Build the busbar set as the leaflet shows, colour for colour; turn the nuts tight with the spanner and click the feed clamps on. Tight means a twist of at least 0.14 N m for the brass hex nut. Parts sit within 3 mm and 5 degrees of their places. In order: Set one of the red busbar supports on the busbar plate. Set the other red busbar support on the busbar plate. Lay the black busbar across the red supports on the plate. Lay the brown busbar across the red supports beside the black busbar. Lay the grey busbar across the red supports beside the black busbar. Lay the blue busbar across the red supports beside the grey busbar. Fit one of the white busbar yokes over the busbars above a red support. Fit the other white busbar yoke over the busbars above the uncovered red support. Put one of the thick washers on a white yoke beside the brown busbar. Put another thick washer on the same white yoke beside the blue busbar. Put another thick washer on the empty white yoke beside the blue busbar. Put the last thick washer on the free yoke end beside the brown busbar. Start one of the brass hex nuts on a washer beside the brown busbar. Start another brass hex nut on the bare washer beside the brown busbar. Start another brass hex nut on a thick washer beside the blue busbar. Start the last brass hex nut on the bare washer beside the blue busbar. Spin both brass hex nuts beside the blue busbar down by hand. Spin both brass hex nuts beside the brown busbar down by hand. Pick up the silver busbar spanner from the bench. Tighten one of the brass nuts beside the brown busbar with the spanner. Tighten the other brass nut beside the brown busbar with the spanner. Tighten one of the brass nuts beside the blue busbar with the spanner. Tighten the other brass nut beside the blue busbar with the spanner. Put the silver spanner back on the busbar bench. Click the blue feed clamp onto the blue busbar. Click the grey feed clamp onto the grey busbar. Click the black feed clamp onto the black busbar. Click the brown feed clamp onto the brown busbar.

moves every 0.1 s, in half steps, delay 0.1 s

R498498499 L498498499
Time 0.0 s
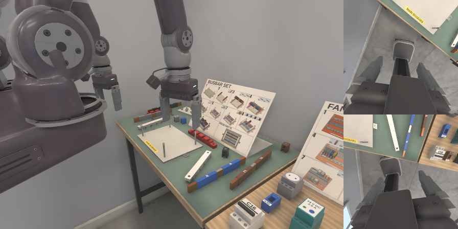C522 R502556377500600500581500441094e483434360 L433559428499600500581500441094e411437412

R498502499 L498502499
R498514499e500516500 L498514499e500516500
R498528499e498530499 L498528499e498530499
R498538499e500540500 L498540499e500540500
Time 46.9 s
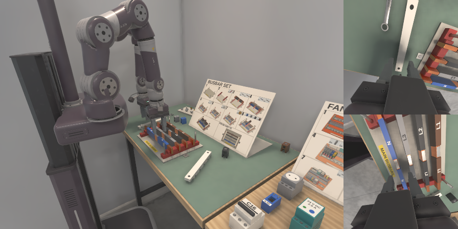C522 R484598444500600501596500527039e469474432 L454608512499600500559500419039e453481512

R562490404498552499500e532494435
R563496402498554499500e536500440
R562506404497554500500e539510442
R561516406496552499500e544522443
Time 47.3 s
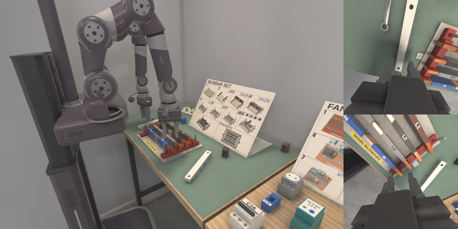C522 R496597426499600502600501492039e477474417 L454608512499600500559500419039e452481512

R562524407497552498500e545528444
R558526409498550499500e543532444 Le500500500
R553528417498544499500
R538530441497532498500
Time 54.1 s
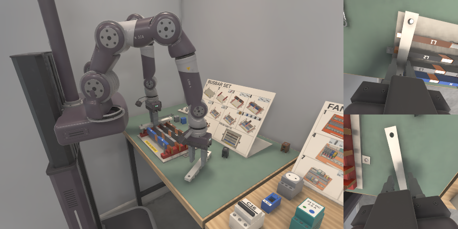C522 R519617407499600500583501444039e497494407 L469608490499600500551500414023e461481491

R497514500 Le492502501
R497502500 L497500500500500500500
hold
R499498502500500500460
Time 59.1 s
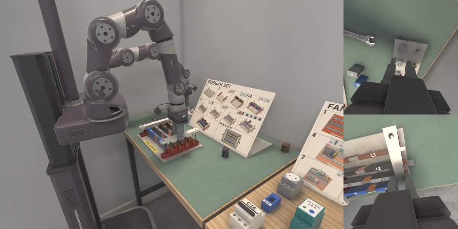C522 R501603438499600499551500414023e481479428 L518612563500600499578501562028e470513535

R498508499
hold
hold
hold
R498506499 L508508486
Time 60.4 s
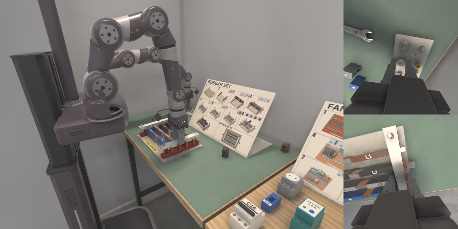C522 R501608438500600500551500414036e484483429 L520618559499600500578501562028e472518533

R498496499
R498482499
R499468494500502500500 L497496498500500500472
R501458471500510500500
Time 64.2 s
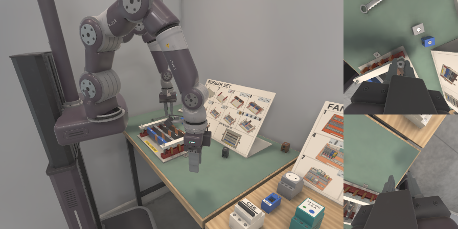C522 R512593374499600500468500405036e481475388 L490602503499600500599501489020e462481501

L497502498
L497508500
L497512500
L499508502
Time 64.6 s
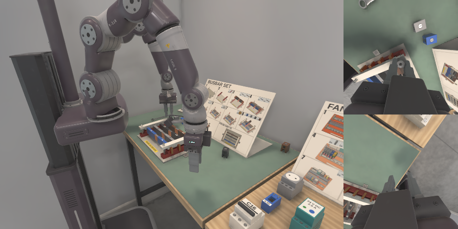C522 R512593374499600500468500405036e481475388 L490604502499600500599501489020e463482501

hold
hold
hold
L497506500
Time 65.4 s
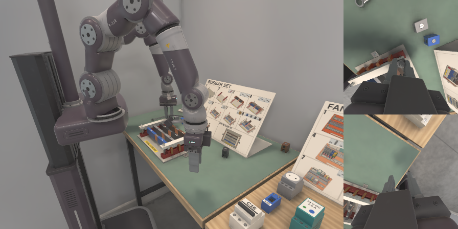C522 R512593374499600500468500405036e481475388 L490606502500600500599500489030e464484501

hold
hold
L497498500
L497482500
R497496500 L498464506
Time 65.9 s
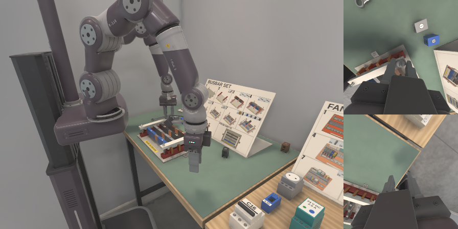C522 R512593374499600500468500405036e481475388 L490605502499600500599501489029e463482500

L502458524500490500500
L510464547500480500500
L519486576500468500500
L525508599499458502500
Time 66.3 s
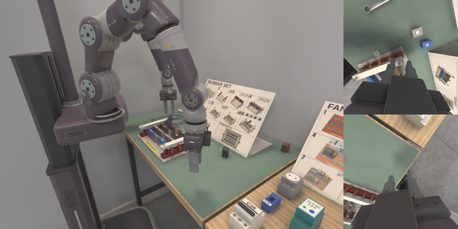C522 R512593374499600500468500405036e481475388 L493598512500600500600500504029e460479506

L528518612500452500500
L527520613501452498500
L526518610503452500500
L526516610503452500500
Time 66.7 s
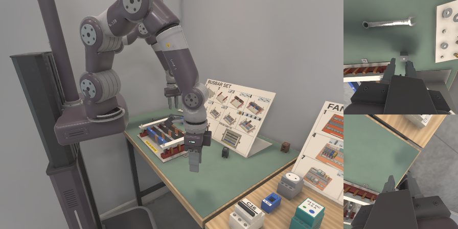C522 R512593374499600500468500405036e481475388 L500603536499600499592501539029e463487521

L528518612501452498500
L528520612501452498500
L528520609503454500500
L524520596503458500500
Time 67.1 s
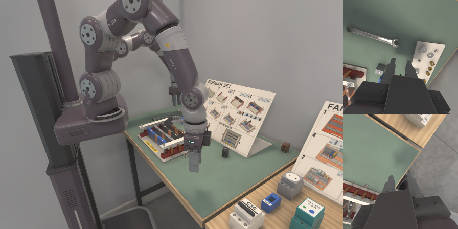C522 R512593374499600500468500405036e481475388 L506607560499600499572502569029e464500535

L517524572503468500500
L510526544503480500500
L505516521501490498500
hold
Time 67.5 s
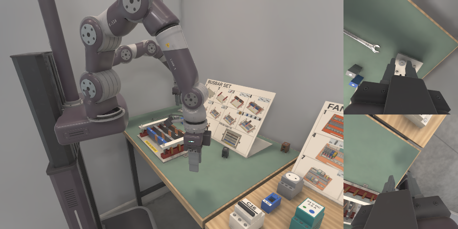C522 R512593375499600500468500405036e481475388 L509612571499600499559502580029e465510540

hold
hold
hold
hold
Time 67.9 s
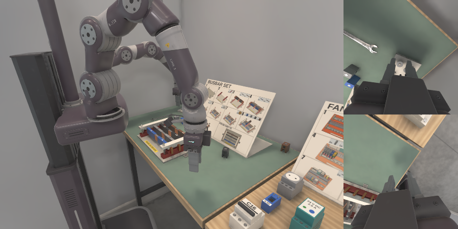C522 R512593374499600500468500405036e481475388 L509612571499600499559501581029e465510540

hold
L500498500
hold
L498498499
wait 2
L506502492
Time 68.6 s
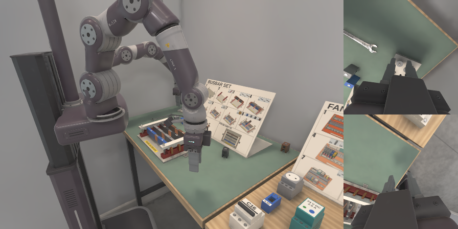C522 R512593374499600500468500405036e481475388 L509612571499600499559501581029e465510540

L515508486502502501500
L515512486
L510512490
L504508495
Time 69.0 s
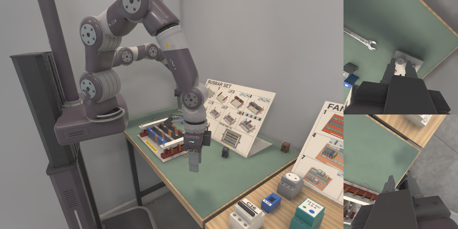C522 R512593374499600500468500405036e481475388 L513615569499600500560501580029e467514539

L498504499
L498506499
L498512499
L497516500
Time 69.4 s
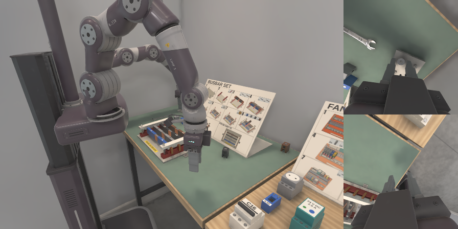C522 R512593374499600500468500405036e481475388 L513617568499600500560501580029e468515538

L497514500
L497508500
hold
hold
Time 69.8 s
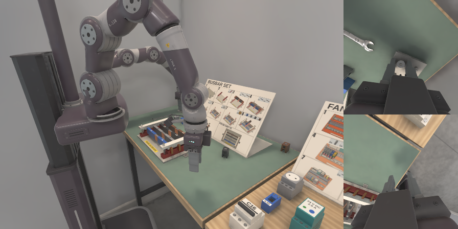C522 R512593374499600500468500405036e481475388 L513619568499600500560501580029e468517539

L498498499500500500471
hold
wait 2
L497496500
L497488500
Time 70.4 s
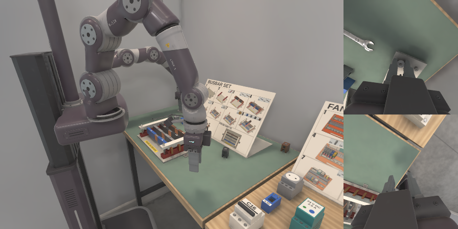C522 R512593374499600500468500405036e481475388 L513619568499600500560501580020e468517539

L495478496
L482464477500504500500
L464454454500512500500
L446460429500518500500
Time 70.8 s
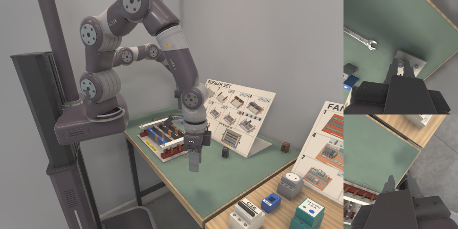C522 R512593375499600500468500405036e481475388 L509612564499600501563500578020e466506536

L432476409499520502500
L428484401499522502500
L428484401499524502500
Re500500503 L427484403497524500500e486444455
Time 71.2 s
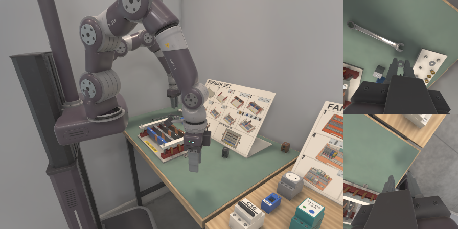C522 R512593374499600500468500405036e481475388 L494607543500600501575499566020e462490526

L425486402496524502500
L424486401498524503500
L425486402499522502500
L425484402499522502500
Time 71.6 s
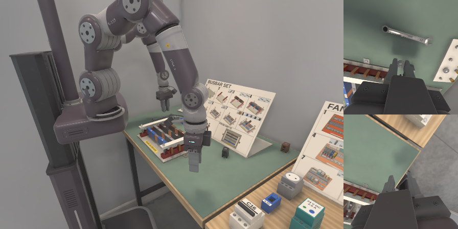C522 R512593374499600500468500405036e481475388 L480604524499600501585500553020e458480514

L425484402499524502500
L425484402497524500500
L425486402497524500500e470478429
L428488406499522502500
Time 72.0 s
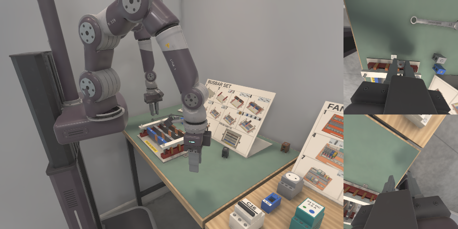C522 R512593374499600500468500405036e480476388 L465601503500600500593500538020e452474500

L430490412499522502500
L447502437502516501500
L466512458500510500500
L485508479
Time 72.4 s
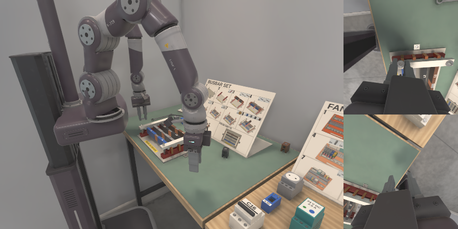C522 R512593374499600500468500405036e480476388 L451601486499600501597500524020e449473486

L495502496499502502500
Le447506511
L497500500e447506511
hold
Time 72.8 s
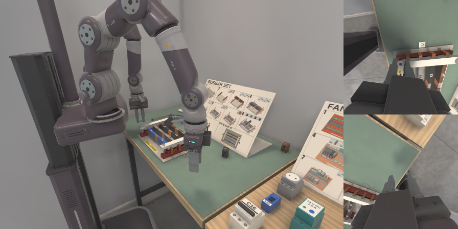C522 R512593374499600500468500405036e480476388 L451601485499600501597501523020e449474485

hold
L501500488498500499500
L504502478
L504502478
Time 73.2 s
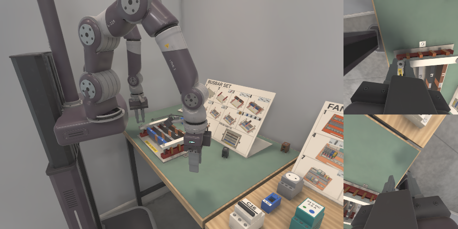C522 R512593374499600500468500405036e480476388 L451602482499600500597501523020e449474483

L505504484
L501504491498498499500
L498502499
L498508503
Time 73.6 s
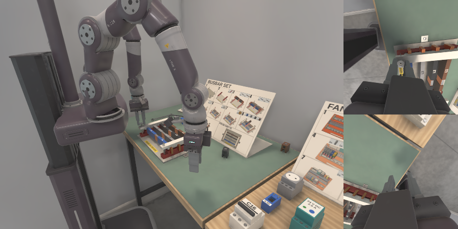C522 R512593374499600500468500405036e480476388 L452602480499600500597501524020e449475481

L498512503
L499508502
hold
L497500500
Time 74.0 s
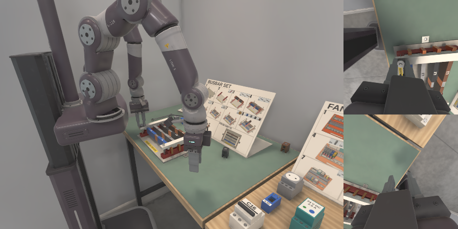C522 R512593374499600500468500405036e480476388 L452604480499600500597501524019e451477481

hold
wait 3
L496498502
hold
hold
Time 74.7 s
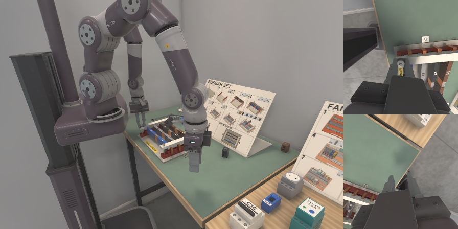C522 R512593374499600500468500405036e480476388 L452604480500600500597500524019e451477481

L498508503
L496514502
L497508500
L497504500500500500510
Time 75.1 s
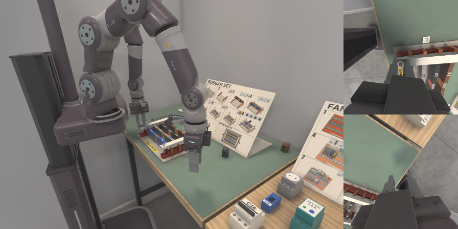C522 R512593374499600500468500405036e480476388 L452606480500600500597500524019e452478480

hold
hold
hold
L500502503
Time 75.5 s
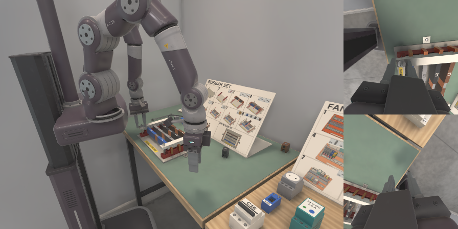C522 R512593374499600500468500405036e480476388 L452606480500600500597500524029e452478480

L500494503498502499500
L500486503498500496500
Re499500502 L499486502e501488498
hold
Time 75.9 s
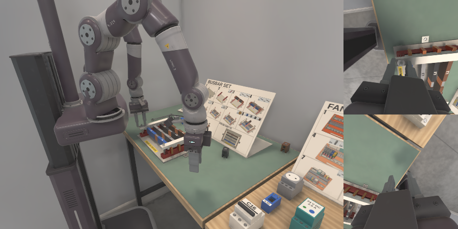C522 R512593374499600500468500405036e480476388 L452604480501600499597499524029e451476481

hold
hold
hold
L500486520499498494500
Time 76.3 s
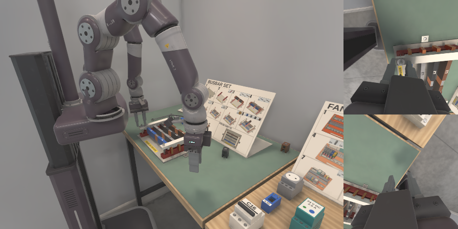C522 R512593374499600500468500405036e480476388 L452604480501600499597499524029e452476481

L506470546498496486500
L511474577500492483500
L512492603503488485500
L513502615506484492500
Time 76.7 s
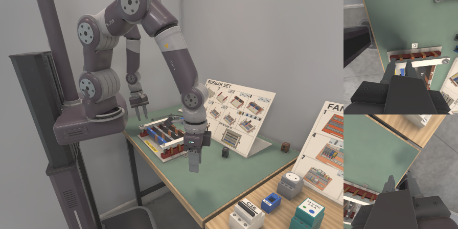C522 R512593374499600500468500405036e480476388 L455600495512599499595489529029e449473496

L513504623510484497500
L513504623509486501500
L511504621506484502500
L509504620506484502500
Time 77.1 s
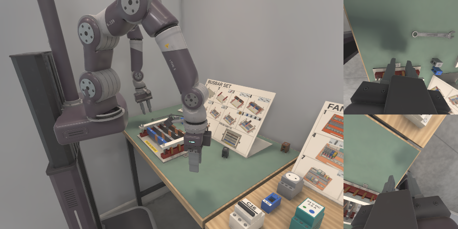C522 R512593374499600500468500405036e480476388 L458601524512599504590487541029e446474517

L509504617506486502500
L507504596503488502500
L504502562502492504500
L504500540499494504500
